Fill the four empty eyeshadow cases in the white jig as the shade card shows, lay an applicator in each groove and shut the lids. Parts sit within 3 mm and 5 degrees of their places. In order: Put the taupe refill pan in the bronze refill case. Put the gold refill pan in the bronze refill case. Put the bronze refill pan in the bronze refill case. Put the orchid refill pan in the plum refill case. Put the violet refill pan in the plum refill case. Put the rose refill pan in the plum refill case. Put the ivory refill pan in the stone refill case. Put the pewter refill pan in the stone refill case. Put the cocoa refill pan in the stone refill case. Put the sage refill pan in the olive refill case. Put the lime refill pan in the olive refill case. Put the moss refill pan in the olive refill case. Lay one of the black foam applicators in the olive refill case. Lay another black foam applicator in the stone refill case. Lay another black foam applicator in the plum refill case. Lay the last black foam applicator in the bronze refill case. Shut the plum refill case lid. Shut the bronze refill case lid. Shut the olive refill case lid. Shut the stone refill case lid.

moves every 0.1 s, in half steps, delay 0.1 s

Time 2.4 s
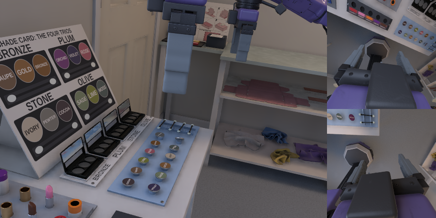C522 R559545477500600500506500600094e638517483 L508531357500600500506500600094e571466302

hold
B505500505
B518500518
B534501533
R488504496 L488506496 B546502545
L487508494 B550502550
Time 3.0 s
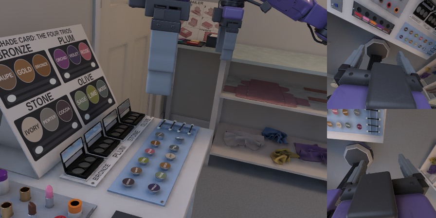C522 R542544472499600500500500600094e625517483 L499531349499600500500500600094e566466300

R494500497 B547502546
B536501534
B519501518
R511496504 L509494505
hold
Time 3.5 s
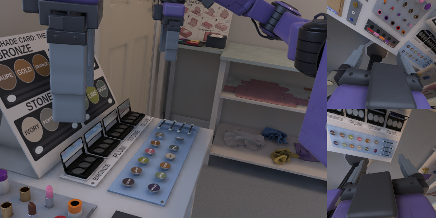C522 R508545459500600500487500599094e585517480 L480532331501600500487500599094e553466290

R508498503 L506496504
hold
hold
hold
hold
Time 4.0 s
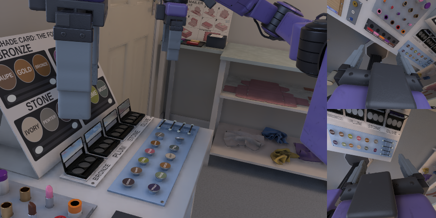C522 R509545459500600500487500599094e586517480 L481532332500600500487500599094e553466290

hold
hold
hold
R499504478500508500500
R499510454500516500500
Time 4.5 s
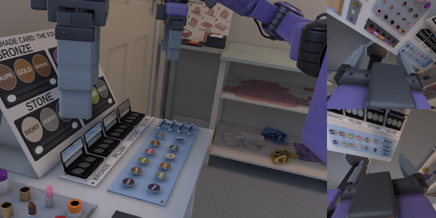C522 R509545460500600500488500599094e586517480 L481532332500600500488500599094e553466290

R499524418500528500500
R497538390500538500500
R497554374500546500500
R500564376500548500500
R501560399497542499500
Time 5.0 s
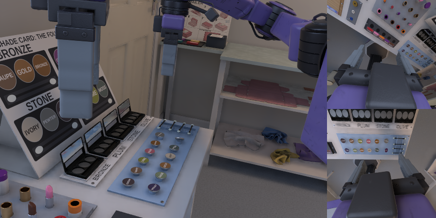C522 R509552441500600501511499599094e581518480 L481532332500600500488500599094e553466290

R501548428497532499500
R499528459
R500512480498508501500
hold
R501500497
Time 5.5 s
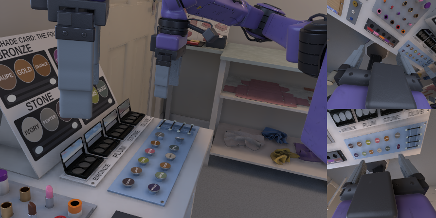C522 R509559429500600500528500596094e574519479 L481532332500600500488500599094e553466290

hold
hold
R493510490500498500460
R488522477500496500460
R477544458500492500460
R470562441500490500478
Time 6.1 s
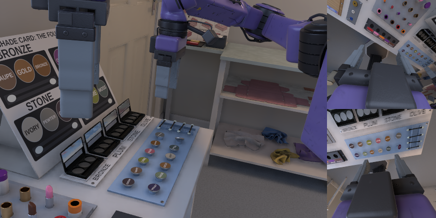C522 R508561427500600500528500596058e573520479 L481531332500600500488500599094e553466290

R465578430500486500500
R462588425501484502500
R461594426501482502500
R463598427501482502500e424548466
R467600436501484502500
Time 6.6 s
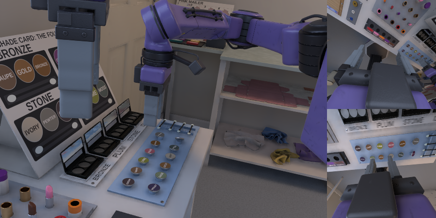C522 R501576414501600500518500598036e558525475 L481532332500600500488500599094e553466290

R474598446498484501500
R481582462498488501500
R488560479499490503500
R495534489
R498516496
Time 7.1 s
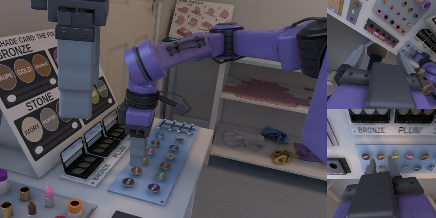C522 R496594404501600500508500600036e547533469 L481532332500600500488500599094e553466290

hold
R500502500500500500500
hold
hold
R500510500
R500520500
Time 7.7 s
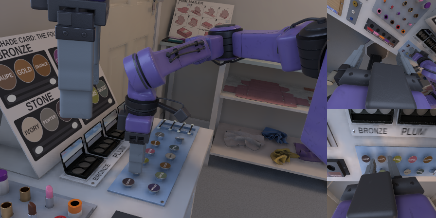C522 R495597404500600500507500600036e547534469 L481532332500600500488500599094e553466290

R500522500
R500516500
R500508500
hold
hold
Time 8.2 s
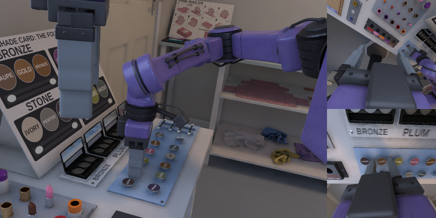C522 R495600404500600500507500600036e547535469 L481532332500600500488500599094e553466290

R500500500500500500487
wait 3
R500500500500500500497
hold
hold
R496488500
R484474498500502500500
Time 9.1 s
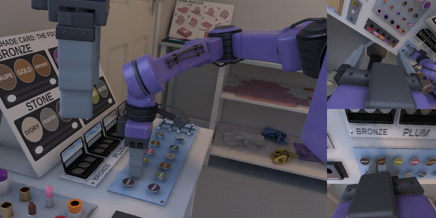C522 R495600404500600500507500600025e547535469 L481532332500600500488500599094e553466290

R458462494500508500500e475502483
R428462490500512500500e458508470
R402470486500518500500e443516455
R386484485500520500500
R383496484500522500500
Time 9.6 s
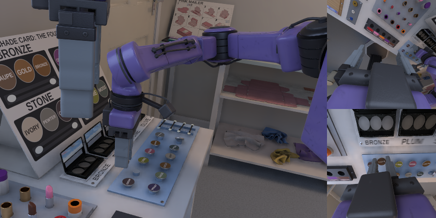C522 R486594403500600500513500599025e541536465 L481531332500600500487500599094e553466290

R391506485501520502500
R416514489501518502500
R444516492501514502500e470514463
R470514496
hold
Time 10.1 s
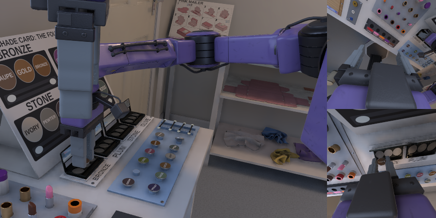C522 R466595400501600500527499596025e530538453 L481532332500600500488500599094e553466290

hold
R498500501499500503500
hold
hold
hold
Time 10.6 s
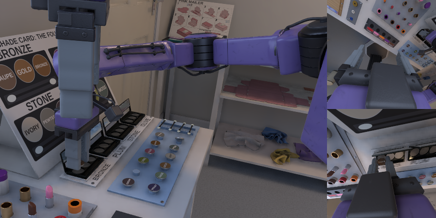C522 R464596400500600500528500596025e529539452 L481532332500600500488500599094e553466290

R500508500
R500518500500498500500
R500522500
R500518500
R500512500
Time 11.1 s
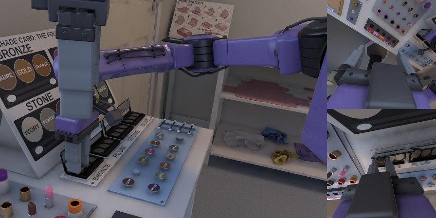C522 R464599400500600500527500596025e529540452 L481532332500600500488500599094e553466290

hold
R500506500
R500506500
hold
hold
hold
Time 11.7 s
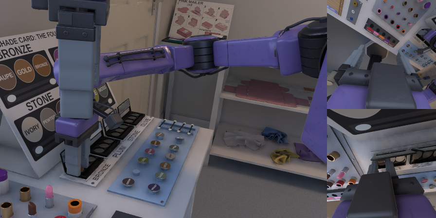C522 R464600400500600500527500596025e529540452 L481531332500600500488500599094e553466290

R502498499
R502494499
hold
hold
R500500500
R500502500
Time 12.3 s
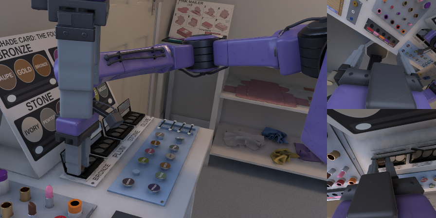C522 R464599400500600500527500596025e529540452 L481532332500600500488500599094e553466290

R500504500
hold
hold
hold
R500500500500500500507
hold
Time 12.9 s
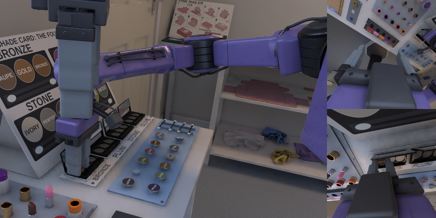C522 R464600400500600500527500596025e529540452 L481532332500600500488500599094e553466290

R500498500
hold
R502496499500500500504
R510486502
R525474507
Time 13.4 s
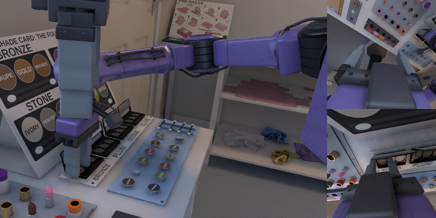C522 R464600400500600500527500596036e529540452 L481532332500600500488500599094e553466290

R555466515e533488540
R587466523500498500500
R613474529
R627482531
R634492531501498497500
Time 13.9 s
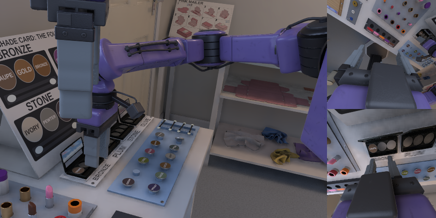C522 R476594403499600500526500596036e537537461 L481532332500600500488500599094e553466290

R636500532
R632508531501498497500
R625512530
R600518524499498498500
R571518517
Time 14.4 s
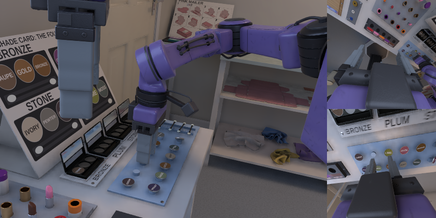C522 R502594409499600500525500597036e555529474 L481532332500600500488500599094e553466290

R539514509
hold
hold
hold
R502500499
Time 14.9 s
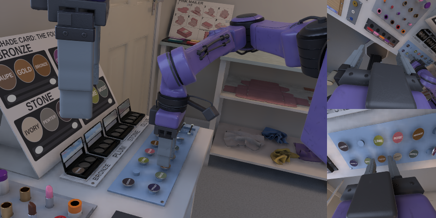C522 R512596411500600500525500597036e562527477 L481532332500600500488500599094e553466290

hold
R502506499
R502518499
R501524502
R501520502
R500512500
hold
